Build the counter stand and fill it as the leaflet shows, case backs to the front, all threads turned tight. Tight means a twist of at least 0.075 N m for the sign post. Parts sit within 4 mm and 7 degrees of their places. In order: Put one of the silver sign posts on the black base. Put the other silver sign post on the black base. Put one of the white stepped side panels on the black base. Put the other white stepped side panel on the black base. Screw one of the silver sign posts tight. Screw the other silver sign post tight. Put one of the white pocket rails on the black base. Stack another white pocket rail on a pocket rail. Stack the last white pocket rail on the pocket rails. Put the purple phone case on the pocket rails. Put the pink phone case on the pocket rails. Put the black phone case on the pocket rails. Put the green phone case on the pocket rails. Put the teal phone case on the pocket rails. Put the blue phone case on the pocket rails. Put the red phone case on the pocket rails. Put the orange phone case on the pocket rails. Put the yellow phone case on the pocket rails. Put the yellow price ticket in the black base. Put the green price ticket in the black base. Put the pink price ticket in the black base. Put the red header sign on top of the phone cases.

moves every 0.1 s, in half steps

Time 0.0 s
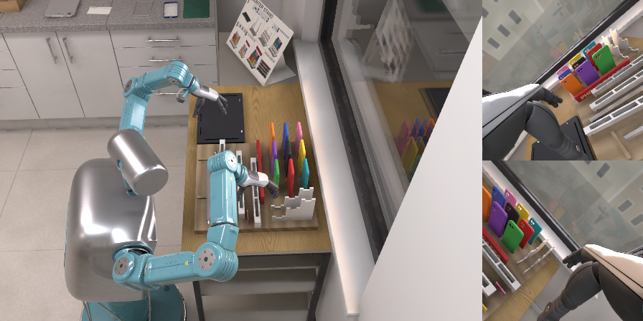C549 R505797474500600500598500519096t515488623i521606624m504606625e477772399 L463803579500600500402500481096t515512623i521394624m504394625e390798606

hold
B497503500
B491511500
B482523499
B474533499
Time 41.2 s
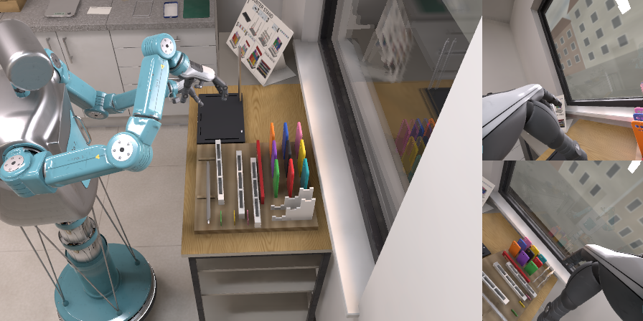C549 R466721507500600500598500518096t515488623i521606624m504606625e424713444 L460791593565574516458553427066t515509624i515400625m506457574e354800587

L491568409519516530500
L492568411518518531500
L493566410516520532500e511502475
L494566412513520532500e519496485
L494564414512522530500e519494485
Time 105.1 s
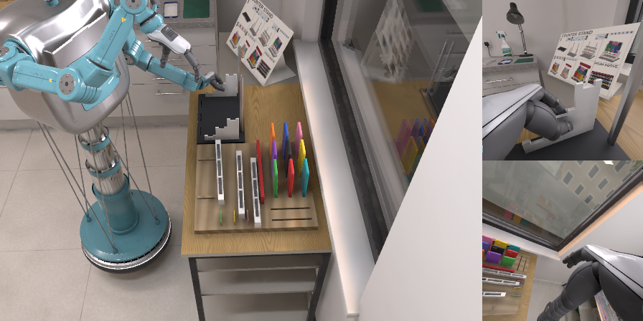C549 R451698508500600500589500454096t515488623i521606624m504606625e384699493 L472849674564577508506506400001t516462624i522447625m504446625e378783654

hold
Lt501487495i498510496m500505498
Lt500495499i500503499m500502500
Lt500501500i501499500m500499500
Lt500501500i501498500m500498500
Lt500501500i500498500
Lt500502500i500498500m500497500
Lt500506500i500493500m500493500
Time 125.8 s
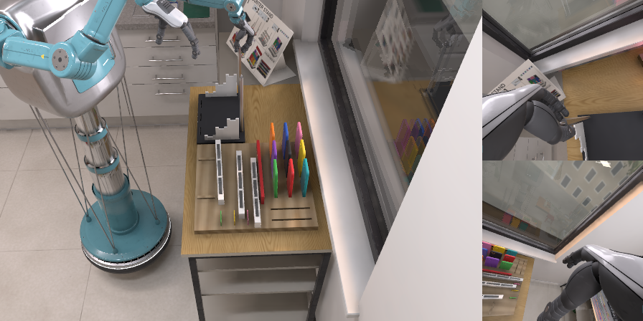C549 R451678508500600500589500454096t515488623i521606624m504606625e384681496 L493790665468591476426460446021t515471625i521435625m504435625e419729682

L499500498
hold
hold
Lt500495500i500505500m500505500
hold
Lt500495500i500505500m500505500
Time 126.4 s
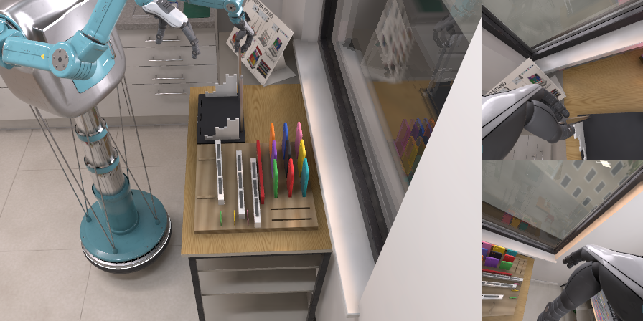C549 R451678508500600500589500454096t515488623i521606624m504606625e384681496 L493789665468591476427459445015t515469625i521438626m504439625e419729682

Lt500500499i500506500m500505500
Li500501499m500505500
Li500500499m500505500
Lt500499500m500505500
L500500500t500499500m500503500
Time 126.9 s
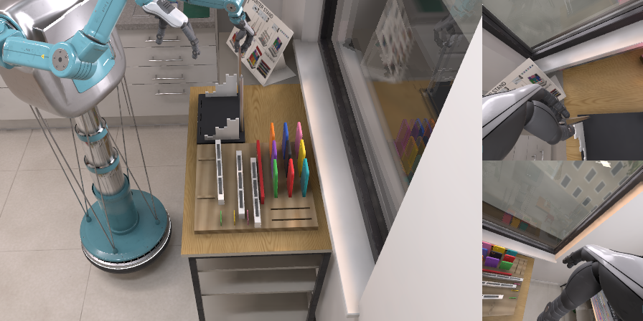C549 R452678508500600500589500454096t515488623i521606624m504606625e384681496 L493790665468591476427460445012t515470624i521439625m504446625e419729682

Lt500495499i500504499m500500499
Lt500493498i500506499m500500499
Lt500494498i500504499m500499499
L500500500500504500500t500494499i500504499m500501500
L500500500500508500500
L500500500500510500500i500505499
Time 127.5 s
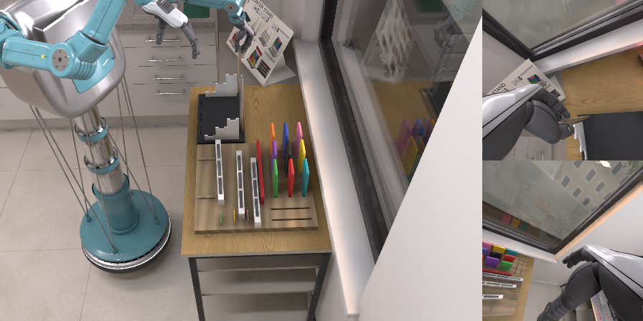C549 R451678508500600500589500454096t515488623i521606624m504606625e384681496 L493790665467592477425460447009t515468624i521440625m504447625e419729682

L502500499500518500500
L502500499500528500500t501494498
L503500496500554500500t501493498i499505498
L502500492500590500500
L501500490498614501500
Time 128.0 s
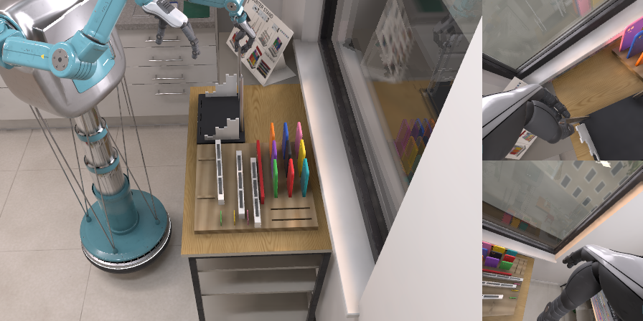C549 R451678508500600500589500454096t515488623i521606624m504606625e384681496 L493790665461592492410460482008t515468624i521440625m504448625e420728683

L500500491500622500500
L497500490500624500500t501492498i500507498
L493500492500624500500m501501499
L492500493501624502500t501491498i500508498m501502499
L490500494501624502500i499507498
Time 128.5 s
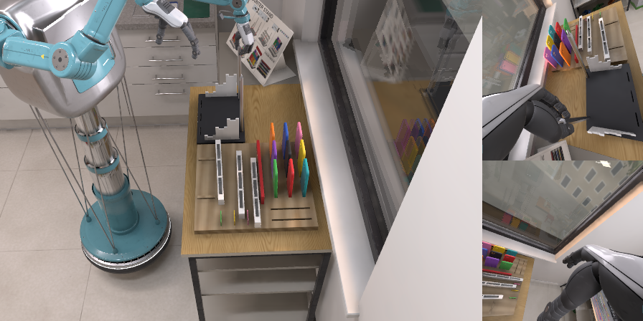C549 R451678508500600500589500454096t515488623i521606624m504606625e384681496 L493790664475592532443460572007t516466624i522441625m504448624e424726680

L489500497501624502500
L487500498500624500500
L488500500500624500500m500502499
L488500502503624501500
L488500507503624501500t500490497i499508497m500502499
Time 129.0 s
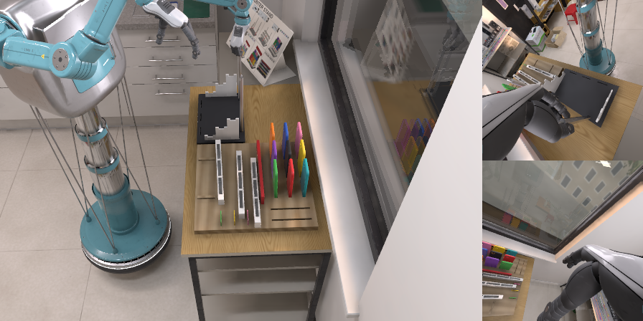C549 R452678508500600500589500454096t515488623i521606624m504606625e384681496 L492790664518591537539459583007t516467624i521441625m504448624e428724676

L489500509503624501500t500489497i499509497m500503499
L491500509500624500500t501488496
L493500513502624499500i500509497
L495500512502598499500
L497500506503550501500
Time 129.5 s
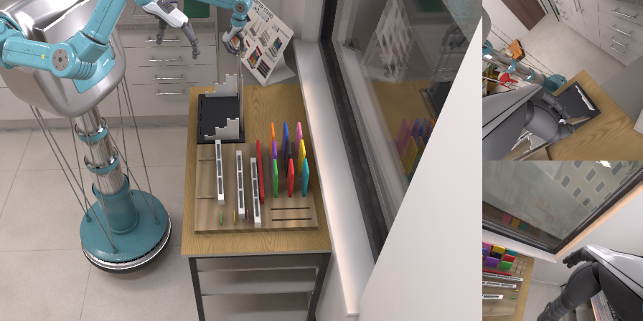C549 R452678508500600500589500454096t515488623i521606624m504606625e384681496 L492790664541591503591459508007t516467624i521442625m504449624e429722677

hold
L497498504502502499500
hold
hold
L497500504502496499500t500490497i499505498m500501499
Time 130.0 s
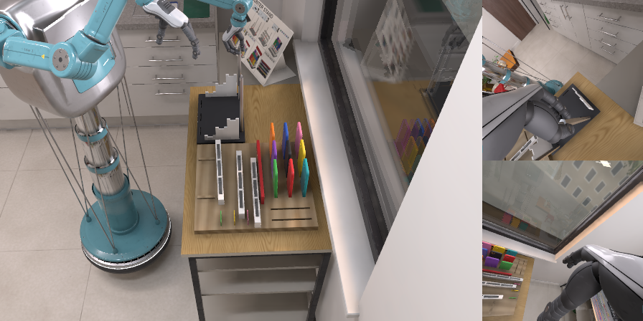C549 R452678508500600500589500454096t515488623i521606624m504606625e384681496 L492790664540592500592460501006t516467624i522443625m504449624e429722677

L497500504502492499500t500497499i500502499
L499500503501486497500t500501500i500499500m500499500
L498500501499476498500t500501500i500499500m500498500
L499500498500444500500t500501500i500498500m500497500
L502500495502408499500t501502500i500497500m500497500
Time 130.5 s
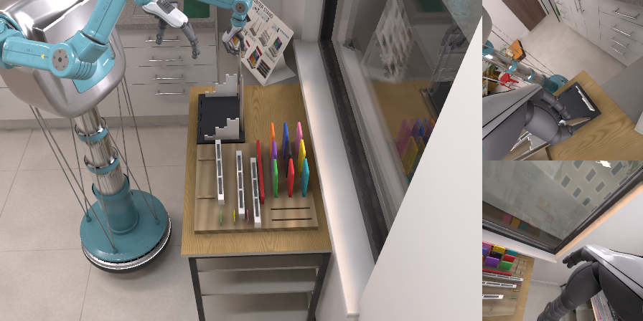C549 R451678508500600500589500454096t515488623i521606624m504606625e384681496 L491790664539592509589460520011t515470624i521441625m504447624e429722676

L505500493502390499500t501504500i500495500m500492501
L506500494500386500500t500504500m500488501e497502499
L507500496499386498500t500502500i500497501m500489501
L510500497499388498500t500499500m500495501
L510500497500388500500t500497500i500499500m500499500
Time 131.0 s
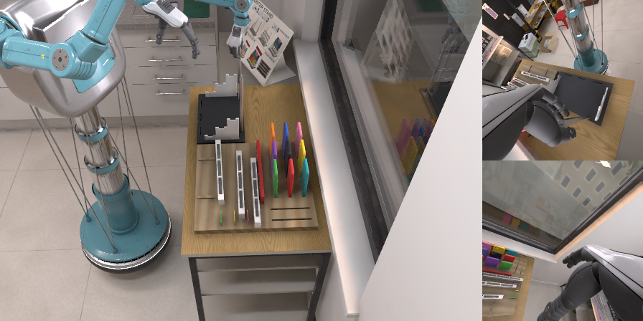C549 R451678508500600500589500454096t515488623i521606624m504606625e384681496 L492790664514591538531459586024t516474624i522436626m504435625e428724676

L508500498500388500500
L509500500500388500500
L509500504499386498500
L509500504499386498500
L507500505500388500500
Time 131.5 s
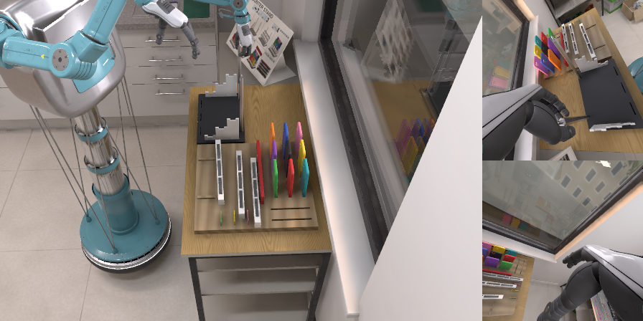C549 R451678508500600500589500454096t515488623i521606624m504606625e384681496 L493790664475591532443459571021t516471624i522436625m504435625e424726680

L506500506498388501500
L504500507499386498500
L502500508499386498500
L500500509500388500500
L499500510500388500500
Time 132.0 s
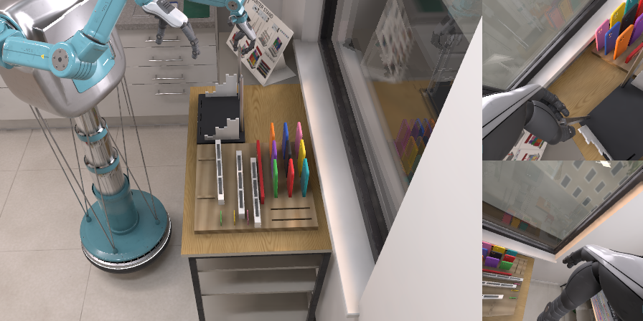C549 R451678508500600500589500454096t515488623i521606624m504606625e384681496 L493790665460591496409460490021t516471624i522436625m504435625e420728683

L498500508500394500500
L497500504500432500500
L500500500499472498500
hold
L500502500500500500500
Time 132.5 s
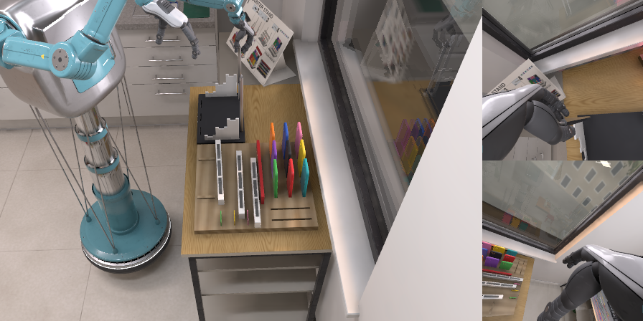C549 R451678508500600500589500454096t515488623i521606624m504606625e384681496 L493790665468592476426460447021t516471624i522436625m504435625e419730682

hold
L500500500t499495500i500504500m500505500
hold
Lt500495500i500504500m500505500
Lt500501500i500505500m500505500
Lm500505500
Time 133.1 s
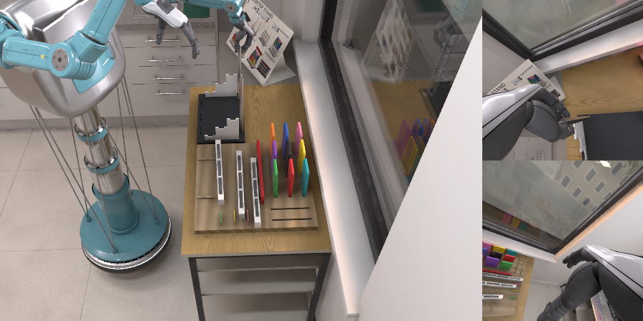C549 R451678508500600500589500454096t515488623i521606624m504606625e384681496 L493790665468592476425460447013t515468625i522440625m504441625e419729682

Li500501500m500505500
Li499499500m500505500
Lm500505500
Lt501494498i499503499m500500499
Lt501489497i500507498m500500499
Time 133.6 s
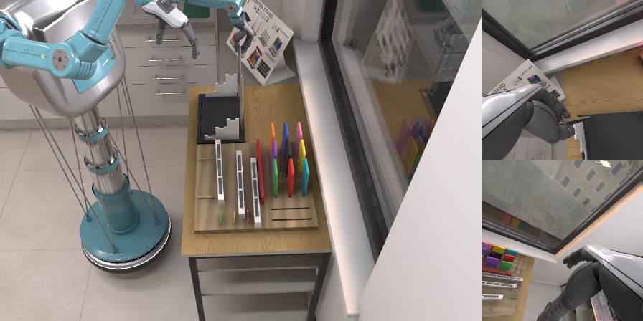C549 R451678508500600500589500454096t515488623i521606624m504606625e384681496 L493790665468592476425460447010t515469624i521441625m504447625e419729682

Lt501489497i500508498m500500499
Lt501493498i500506498
L500500500500502500500
L500500500500504500500
L502500499500506500500
L502500499500510500500
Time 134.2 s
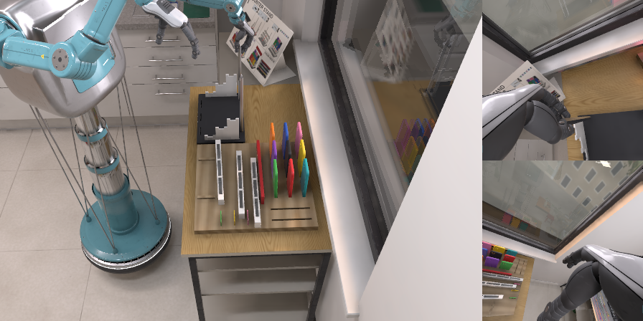C549 R451678508500600500589500454096t515488623i521606624m504606625e384681496 L493790665467592478424460449008t515468624i521442625m504447624e419729682

L502500499498518501500
L501500497499530503500
L502500495501554502500
L502500492500588500500t500494499i500505499m500499500
L501500490500612500500
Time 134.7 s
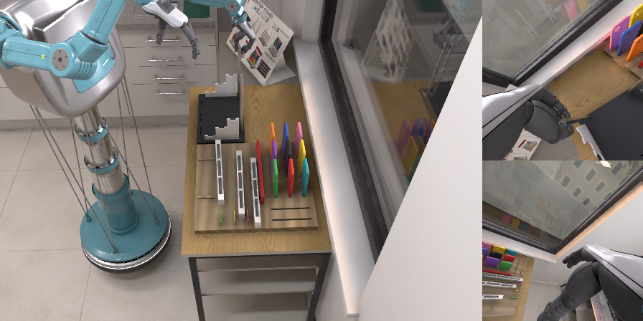C549 R451678508500600500589500454096t515488623i521606624m504606625e384681496 L493790665460592497409460493009t515468624i521441626m504447624e420728683

L499500489500622500500
L494500490500624500500i499505498
L492500490501624502500
L492500493501622502500t502494499i499506498
L490500494501622502500t502493499i500507498m500501500
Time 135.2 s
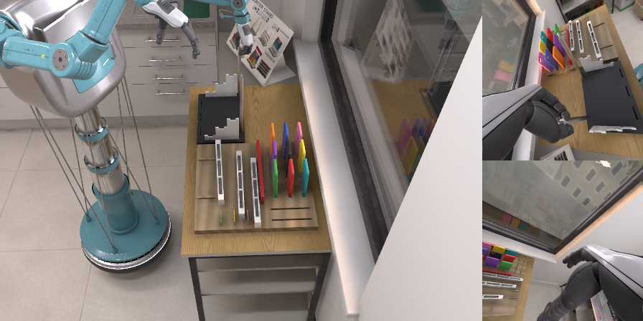C549 R452678508500600500589500454096t515488623i521606624m504606625e384681496 L493790664479591535452460578009t514467624i521441626m504446624e424726680

L489500497500624500500t502492498i500508498
L488500500500624500500t502491497i500509497m501502499
L488500502501624502500i499509497
L487500505503622501500t503489497i499510497m500502499
L488500507502622499500t503488497m500503499
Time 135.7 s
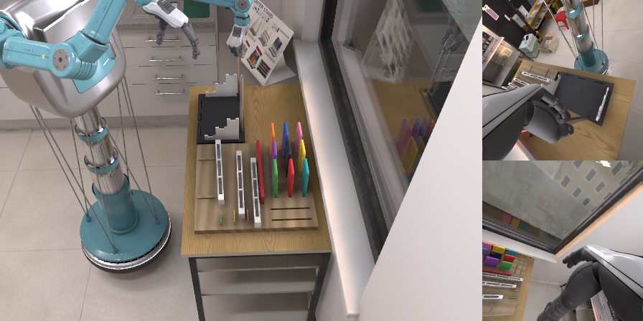C549 R452678508500600500589500454096t515488623i521606624m504606625e384681496 L492790664522592534548460578008t514467624i521442626m504447624e428724676

L490500510502622499500i499510496m500502499
L492500511503624501500t503487496
L494500515503624501500
L497500511502596499500
L498500508502550499500
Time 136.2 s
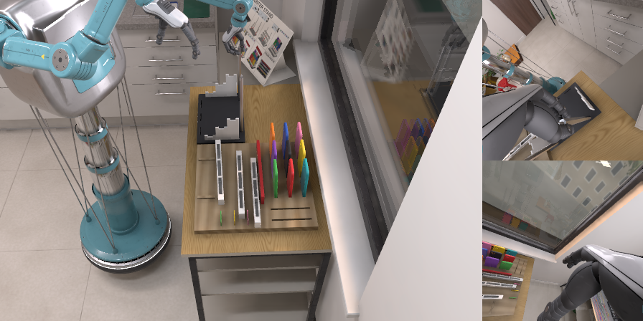C549 R452678508500600500589500454096t515488623i521606624m504606625e384681496 L491790664540592501592460504007t515468624i520442625m504448624e429722676

hold
hold
hold
L497498504503496496500t501493499i500504499
L497498504503492496500t500501500i500501500m500500501
L499498503502486499500i500499500m500499500
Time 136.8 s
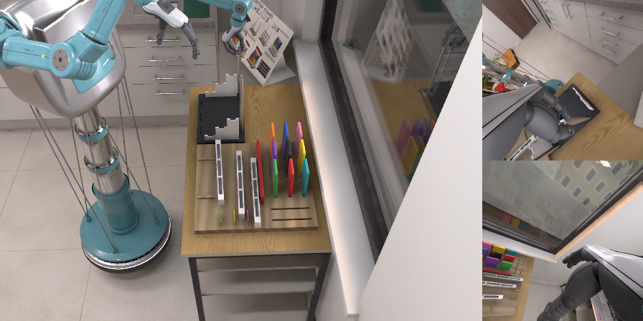C549 R452678508500600500589500454096t515488623i521606624m504606625e384681496 L491790664541591501591459503009t515469625i521442625m504448624e429722677

L499498503502476499500t500501500i500498500m500498500
L502498499502444499500t500501500i500497500m500496500
L503500496502410499500t501502500i500497500m500496500
L504500495502390499500t501503499i500495500m500489501e503502494
L506500494501386497500m500488501
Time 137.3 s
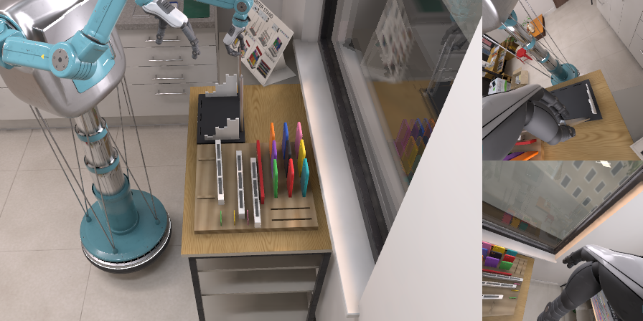C549 R451678508500600500589500454096t515488623i521606624m504606625e384681496 L491790664533591524575459552017t515472625i521438625m504442624e429723675

L509498495499388498500t500501500
L509500495499390498500t500498500m500497500
L508500498500390500500m500501500
L509500500500388500500
L510500501500388500500
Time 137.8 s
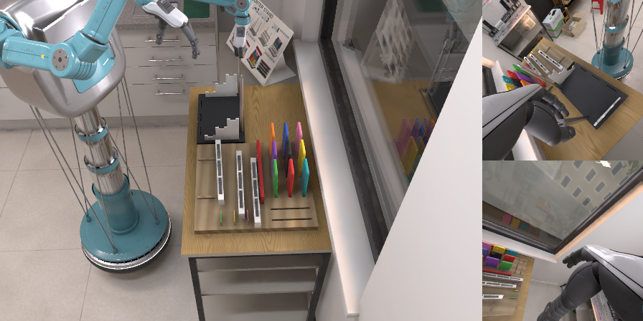C549 R451678508500600500589500454096t515488623i521606624m504606625e384681496 L492790664497591541496459591022t515472624i521435625m504435625e427724677

L508500502499388498500
L507500505499388498500
L507500505499390498500
L506500506498390501500
L504500507498388501500
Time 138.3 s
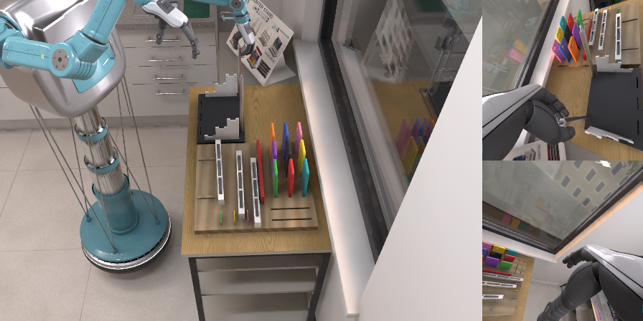C549 R451678508500600500589500454096t515488623i521606624m504606625e384681496 L493790664465591520421459546021t515471624i521435625m504435625e423726681

L503500510500388500500
L500500509500388500500
L500500509499388498500e489504509
L498500508499396498500
L498500505500432500500
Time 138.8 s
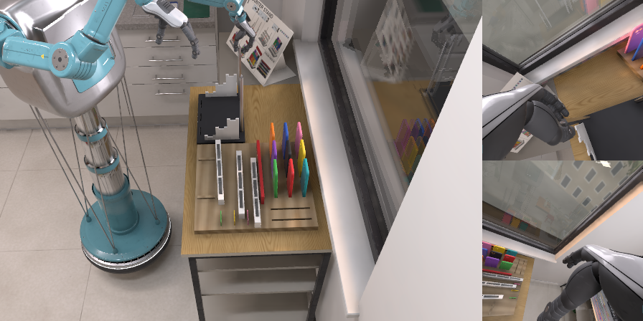C549 R451678508500600500589500454096t515488623i521606624m504606625e384681496 L493790665464592481418460460021t515471624i521435625m504435625e419727683

hold
hold
hold
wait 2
Lt500496500i500505500m500504500
hold
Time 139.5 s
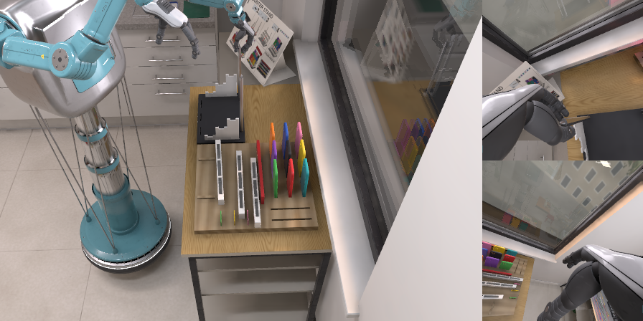C549 R451678508500600500589500454096t515488623i521606624m504606625e384681496 L493790665466591477423459450021t515471624i521435625m504435625e419728683

Lt500496500i500505500m500504500
Lt500501500i500503500m500504500
Li501500500m500504501
Lm500504501
Lm500505500
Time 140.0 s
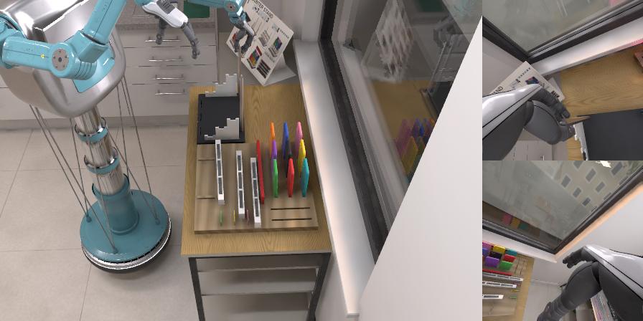C549 R451678508500600500589500454096t515488623i521606624m504606625e384681496 L493790665466591477423459451015t515471624i521439626m504442626e419728683

Lm500506500
Lt500499500i500502500m500503500
Lt500494499i499505499m500501499
Lt501488497i499509497m500502498
Lt501487497i499509497
Lt501489497
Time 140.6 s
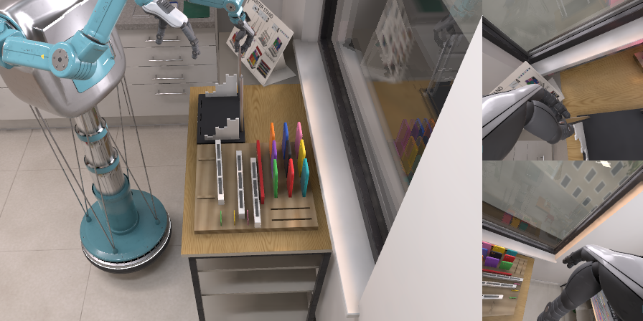C549 R451678508500600500589500454096t515488623i521606624m504606625e384681496 L493790665466591477423459451009t515468624i521441625m504448624e419728683

L501500502500502500500t501489497m500502499
L501500502500506500500i499509497
L500500500500510500500t501489497
L502500499500518500500t501488497
L502500499500530500500i500510497
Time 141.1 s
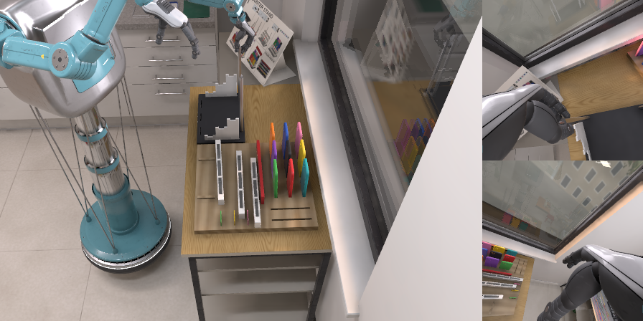C549 R451678508500600500589500454096t515488623i521606624m504606625e384681496 L493790665465592481418460459008t515468624i521441625m504449624e419728683

L501500497501554502500
L502500495501588502500
L501500490500612500500
L499500489500620500500
L495502491501620502500
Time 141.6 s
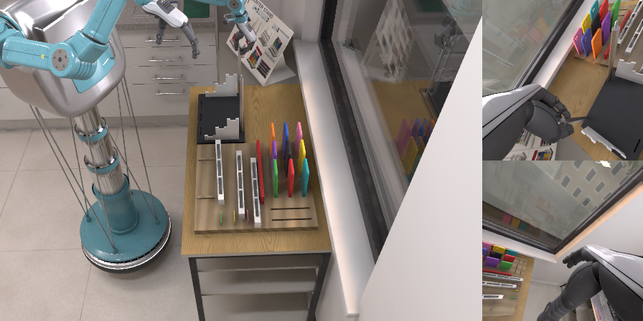C549 R451678508500600500589500454096t515488623i521606624m504606625e384681496 L493790664463592515415460535007t515467624i522441626m504449624e422726683

L493502492501622502500
L492500493501622502500
L490500494501622502500
L489500497501622502500
L488500500500622500500t502491497i499508497
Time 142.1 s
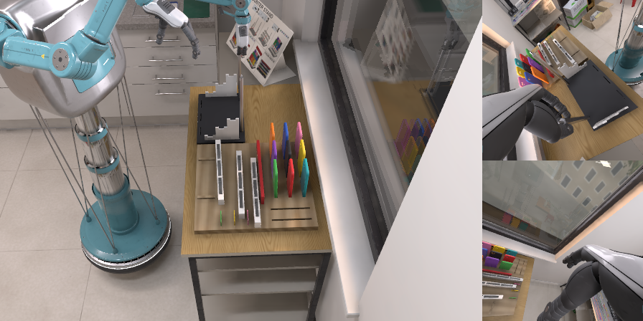C549 R452678508500600500589500454096t515488623i521606624m504606625e384681496 L492790664496591540492459591006t514467624i522442626m504449624e427724678

L489500501500622500500t503492498m501500500
L488500502503622501500t503491497
L488500507503620501500t503489497i499509497m500501500
L489500509503620501500
L491500512503622501500t502488496
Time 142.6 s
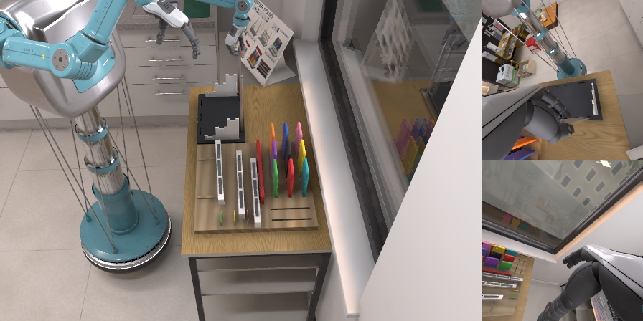C549 R452678508500600500589500454096t515488623i521606624m504606625e384681496 L492790664534591522577459550007t515467624i522442625m504449624e429723675

L493500513502622499500
L495500512502596499500
L495500507502550499500
hold
hold
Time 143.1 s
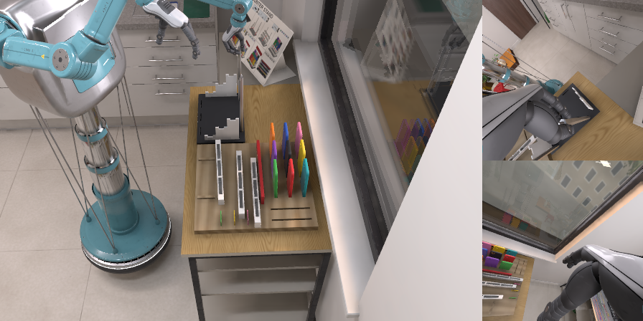C549 R452678508500600500589500454096t515488623i521606624m504606625e384681496 L492790664541591501591459502007t515468624i522443625m504450624e429721677

L497500504500496500500t502490497i499506498
L497500502500494500500t501497499i500502499
L497500502500488500500t500501500i500499500m500499500
L498500501502476499500t500501500i500498500m500498500
L499500498502440499500t500501500i500497500m500497500
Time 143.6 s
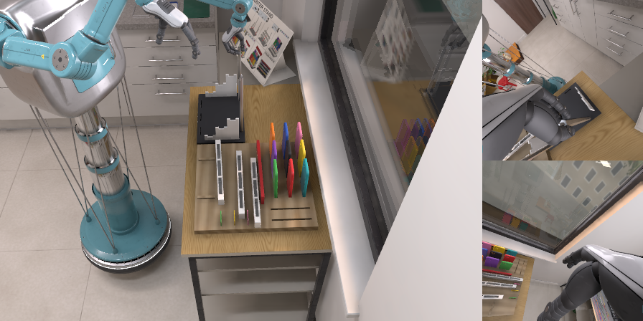C549 R452678508500600500589500454096t515488623i521606624m504606625e384681496 L491790664540592506590460514011t514471624i522441625m504449624e429722677

L502500495501402497500t500501500i500497500m500496500
L505500493499380498500t501504500i500495500m500492501
L508500493500376500500t501504500i500495500m500488501
L509500495500376500500m500488501e496502505
L510500497500378500500t500499500i499498500m500494501
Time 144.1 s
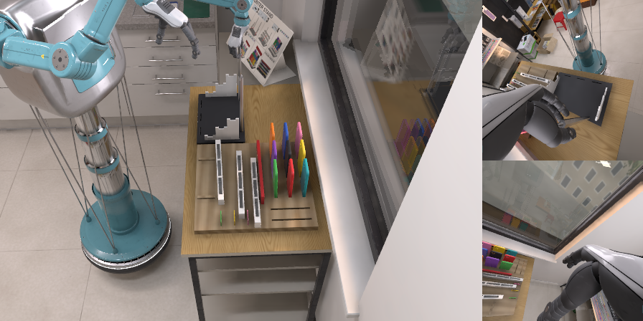C549 R451678508500600500589500454096t515488623i521606624m504606625e384681496 L492790664514591538532459586024t515475624i522435625m504435625e428724676

L511500499500378500500t500497500
L512500500499378498500
L511500503499376498500t500498500
L510500506500376500500
L507500505500378500500
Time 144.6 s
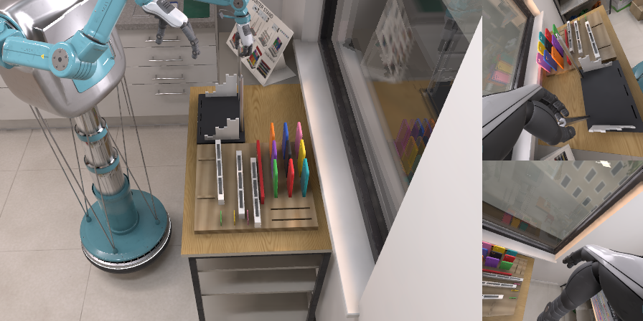C549 R451678508500600500589500454096t515488623i521606624m504606625e384681496 L493790664472591530438459567022t515472624i521435625m504435625e425725679

L507500508499378498500
L505500509499378498500
L501500511500378500500
L499500510500376500500
L498500508499384498500
